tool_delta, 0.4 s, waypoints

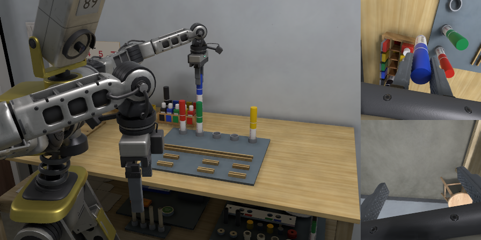R -86 397 629, 0 100 0, 6 0 100, 110. L 64 480 1578, 0 100 0, -36 0 -93, 26. Base. Camera 1524, -1 38 92, 100 4 0

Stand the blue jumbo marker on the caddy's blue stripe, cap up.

R500500500 L356435500501500501491 B500500500
